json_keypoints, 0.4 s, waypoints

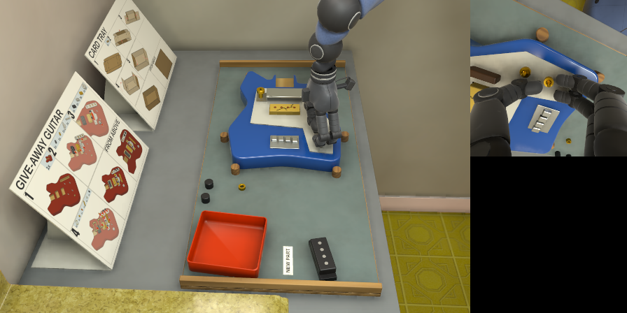R 681 -253 59, -1 0 -100, -57 82 1, 19, tips 0 -22 159, 15 20 160, -15 20 160. Base. Camera 490 762 911, 29 -68 -67, -93 -35 -5
{"arm": {"points": [682.0, -253.0, 179.4, 692.1, -268.7, 59.3, 669.8, -236.7, 59.6], "thumb": [0.0, -21.6, 158.9], "index": [15.2, 20.1, 160.0], "middle": [-15.2, 19.8, 159.8]}, "base": [0.0, 0.0, 0.000]}

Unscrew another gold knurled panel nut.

{"arm": {"points": [681.9, -252.7, 179.7, 689.1, -264.2, 59.6, 672.6, -240.6, 59.8], "thumb": [0.0, -16.8, 158.7], "index": [15.2, 15.1, 160.0], "middle": [-15.2, 14.8, 159.8]}}
